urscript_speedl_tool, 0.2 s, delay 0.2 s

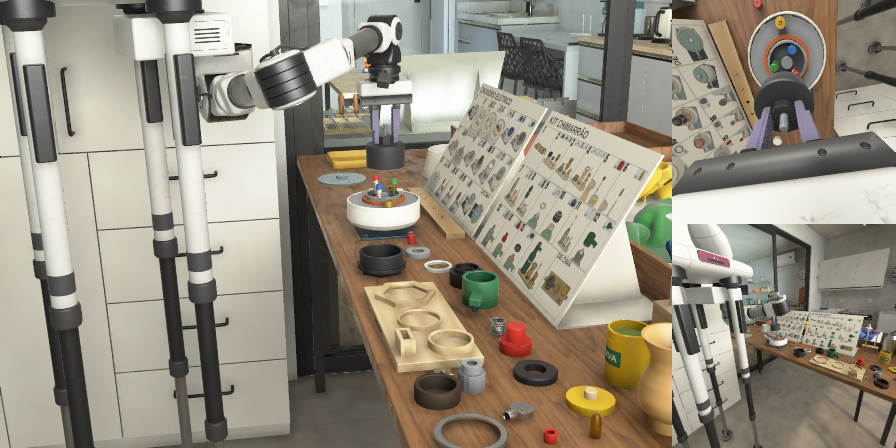R 96 334 1706, 0 100 0, -99 0 -16, 31. Base. Camera 527, -1 29 96, 100 3 0

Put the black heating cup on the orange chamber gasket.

speedl(in_tool([0.027, 0.012, 0.107, 0.00, 0.01, -0.08]), a=5)
rq_move(208)
set_base([0.000, 0.000, 0.00])
